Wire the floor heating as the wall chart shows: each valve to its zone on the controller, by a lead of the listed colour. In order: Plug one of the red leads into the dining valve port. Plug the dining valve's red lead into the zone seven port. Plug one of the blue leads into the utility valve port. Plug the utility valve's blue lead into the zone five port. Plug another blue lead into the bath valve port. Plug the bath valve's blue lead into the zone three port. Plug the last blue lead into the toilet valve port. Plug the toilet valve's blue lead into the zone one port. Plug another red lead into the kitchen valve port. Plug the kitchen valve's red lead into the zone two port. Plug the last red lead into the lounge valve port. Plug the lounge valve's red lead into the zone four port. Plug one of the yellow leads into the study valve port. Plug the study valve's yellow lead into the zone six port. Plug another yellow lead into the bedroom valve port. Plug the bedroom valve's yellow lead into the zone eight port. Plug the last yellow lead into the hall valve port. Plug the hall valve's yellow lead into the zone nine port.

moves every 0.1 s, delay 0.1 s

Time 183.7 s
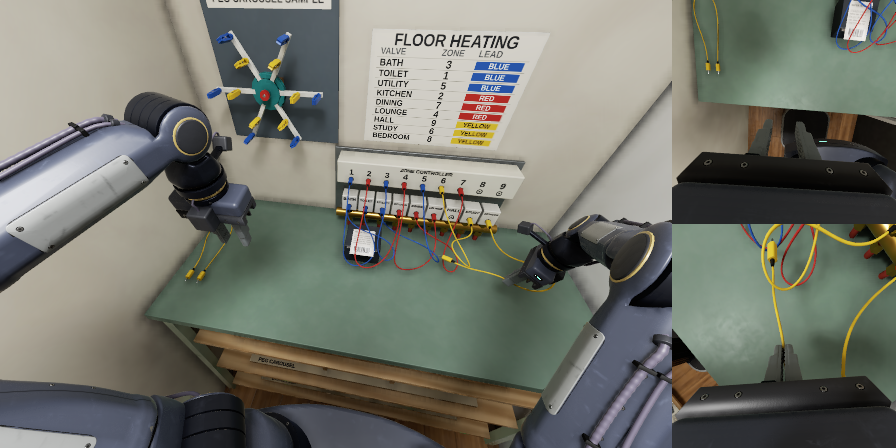C543 R614643349479596520568500574003e584547285 L452586333503599515598500482033e411541258

hold
hold
hold
hold
hold
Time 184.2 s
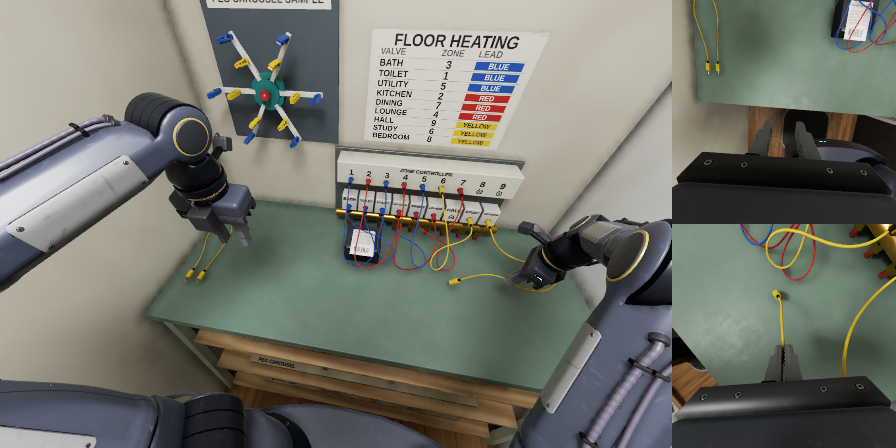C543 R614643349479596520567500574003e583547285 L452586333503599515598500482033e411541258

hold
hold
hold
hold
R505508492501500501500
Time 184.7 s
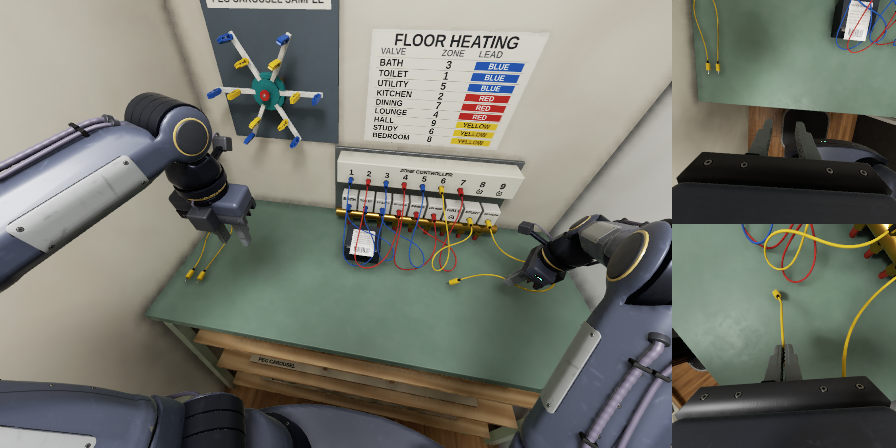C543 R614643349479596520567500574003e583547285 L452586333503599515598500482033e411541258

R510517486503500503500
R512522482504500504500
R512523481503500504500
R512523481503500503500
R513523482503500503500
